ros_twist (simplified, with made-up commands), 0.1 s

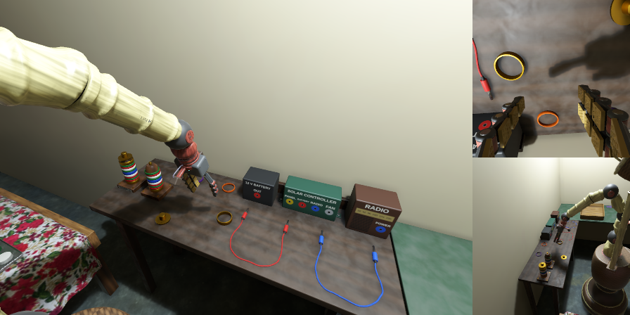R 541 195 120, 31 11 -94, -33 94 1, 76. Camera 197 -313 630, 60 60 -53, 70 -71 -1

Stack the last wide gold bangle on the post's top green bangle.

twist: {linear: {x: 0.053, y: -0.177, z: -0.110}, angular: {x: -0.01, y: 0.02, z: -0.27}}
gripper: {position: 0.076}
